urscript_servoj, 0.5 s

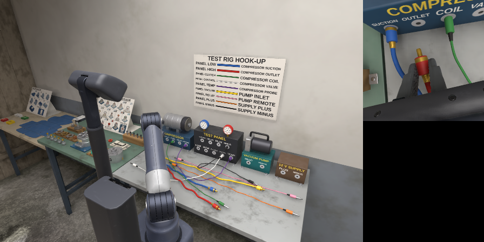R joints -42 51 58 -23 47 46, 594 404 883, 50 7 -86, 14 -99 0, 19. Torso joints 410. Base. Camera -466 -441 1643, 77 49 -41, 52 -85 -3
servoj([-0.7409, 0.8920, 1.0160, -0.3941, 0.8214, 0.8092])
rq_move(210)
set_torso([0.410])
set_base([0.000, 0.000, 0.0000])

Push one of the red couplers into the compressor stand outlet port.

servoj([-0.7219, 1.0309, 0.8177, -0.4359, 0.9140, 0.9271])
rq_move(254)
set_base([0.000, 0.000, -0.0003])
